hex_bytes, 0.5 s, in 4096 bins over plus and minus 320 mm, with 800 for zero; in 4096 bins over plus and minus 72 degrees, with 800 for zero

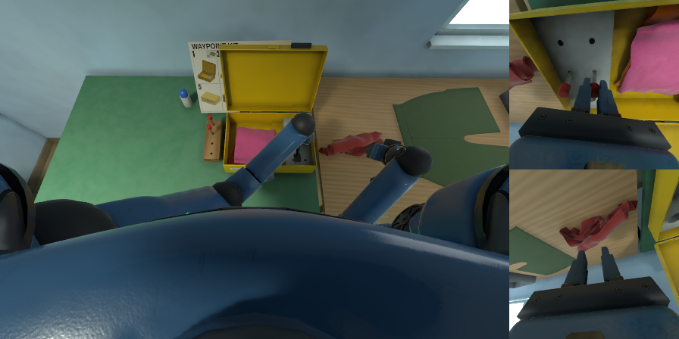R 422 635 314, 17 83 53, -95 0 30, 28. L 164 736 407, 8 96 27, -97 0 26, 17. Base. Head 0 69. Camera 834, 0 93 36, 100 0 0

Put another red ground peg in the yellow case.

800800800800800800B2F800800803800800800AF6800800800800800
